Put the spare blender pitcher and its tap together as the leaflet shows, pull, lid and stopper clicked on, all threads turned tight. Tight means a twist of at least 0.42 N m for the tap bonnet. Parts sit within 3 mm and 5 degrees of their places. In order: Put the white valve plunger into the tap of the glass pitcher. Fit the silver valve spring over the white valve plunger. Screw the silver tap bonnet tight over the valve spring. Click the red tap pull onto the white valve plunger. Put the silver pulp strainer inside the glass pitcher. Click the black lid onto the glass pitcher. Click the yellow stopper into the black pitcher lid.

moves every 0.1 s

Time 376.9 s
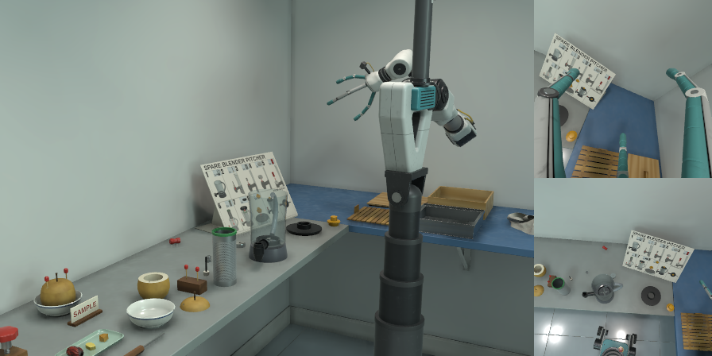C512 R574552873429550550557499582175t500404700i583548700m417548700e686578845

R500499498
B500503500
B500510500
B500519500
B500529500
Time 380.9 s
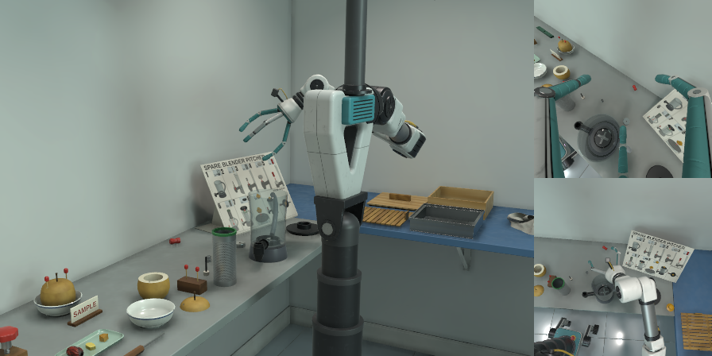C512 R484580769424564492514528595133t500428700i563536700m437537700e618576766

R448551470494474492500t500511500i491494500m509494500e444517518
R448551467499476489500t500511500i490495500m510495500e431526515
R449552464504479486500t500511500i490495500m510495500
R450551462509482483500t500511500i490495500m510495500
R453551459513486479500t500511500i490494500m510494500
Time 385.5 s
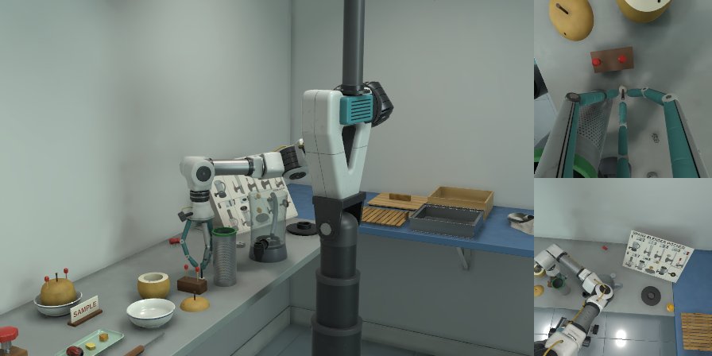C512 R449662699500600500456500590020t500483700i514508700m486508700e522592750

hold
hold
hold
Rt500510500i491495500m509495500
hold
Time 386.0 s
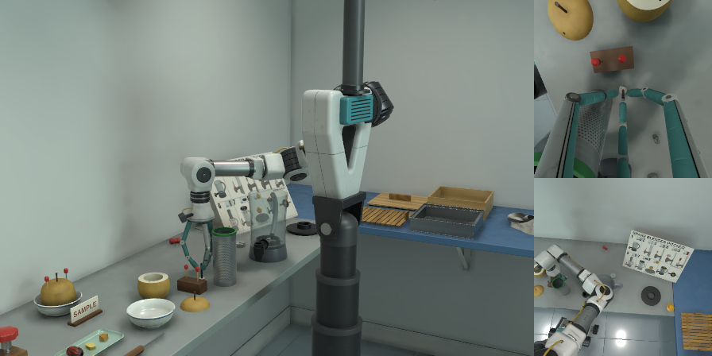C512 R449663699500600500456500590017t500485700i513507700m487507700e523593750

hold
hold
Rt500503499i496498499m504498499
Rt500505498i495498498m505498498
Rt500506498i494497497m507497497
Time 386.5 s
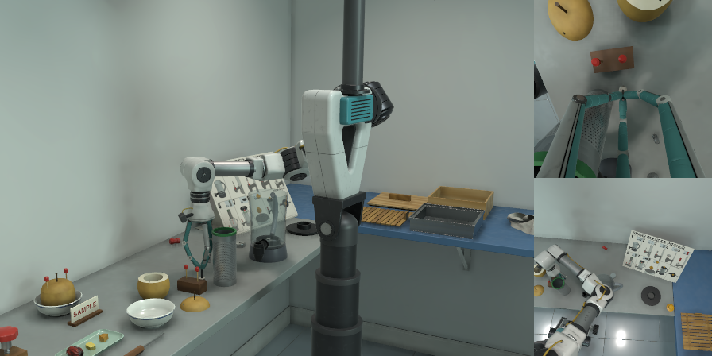C512 R449663699500600500456500590003t500493700i507504700m493504700e523593750

Rt500506497i493497496m508496496
Rt500506498i492496496m509495496
Ri491495495m509494495
hold
hold
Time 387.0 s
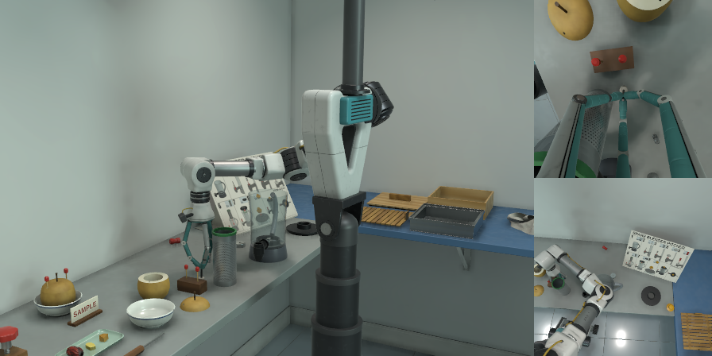C512 R449663699500600500456500590002t500493699i506504699m494504699e523593750

R500492499
R499484500
R493474509500502500500
R489468520500505500500
R489464533500508500500
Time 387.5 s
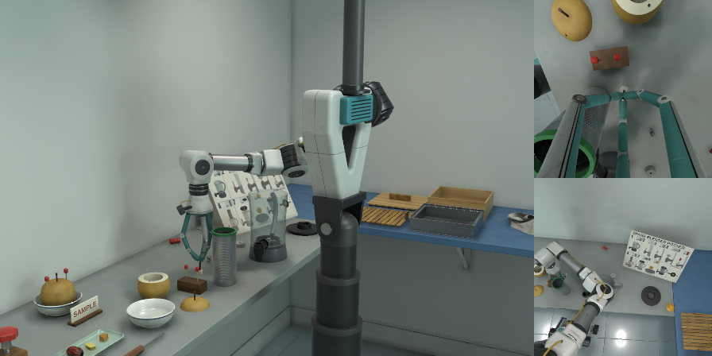C512 R448656702500600500457500590002t500493699i506504698m494504699e522589752

R495463542500510500500
R512464542500511500500
R529466539500512500500
R546471530501513499500e540484534
R555476523501513499500e546485533
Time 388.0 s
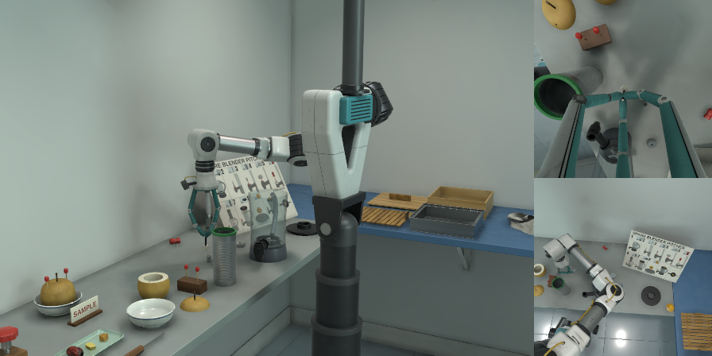C512 R453642719499600500473500596002t500493699i506504698m494504699e530582763

R560481516501513499500
R562485512500512499500
R563489510500512499500
R563493510500511499500
R559500510500510499500
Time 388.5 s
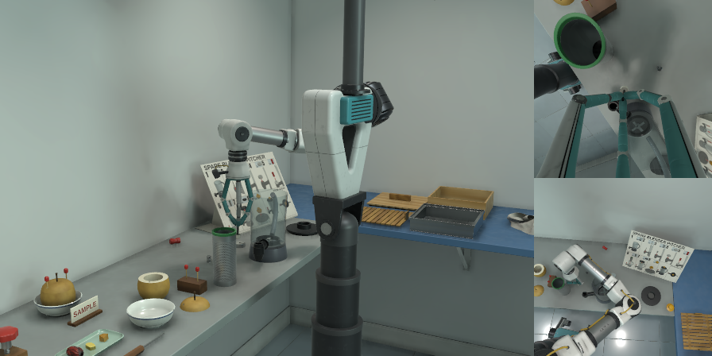C512 R479636726500600501490499600002t500493699i506504698m494504699e552578773

R551504509500508499500
R533505506
R516502502
hold
hold
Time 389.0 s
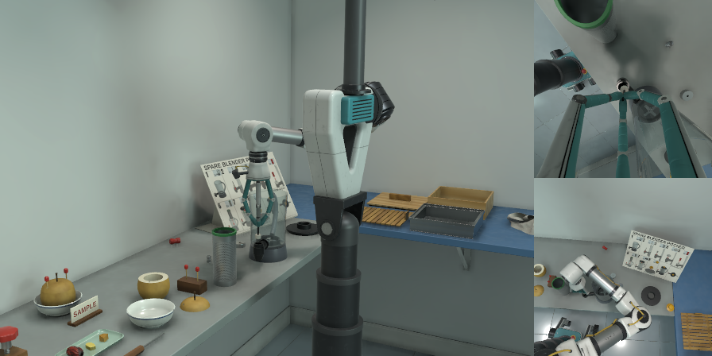C512 R493638729500600501497499600002t500493699i506504698m494504699e566577776

hold
R500500499498500500500
R500502499495500499500
R500503500494501499500
R500505499
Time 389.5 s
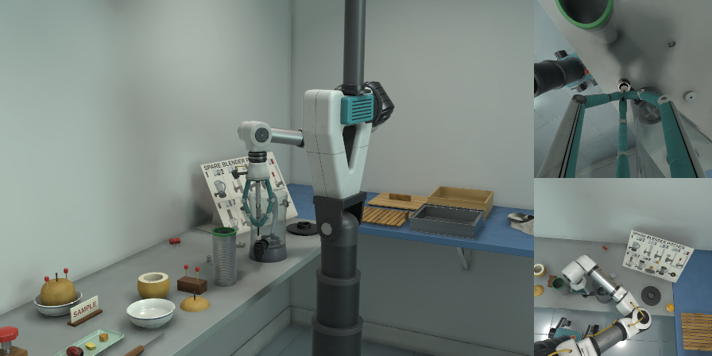C512 R493638729501600496497504600002t500493699i506504698m494504699e567577776

R500506499
R501506498
R501506498
R500505499
R500506499
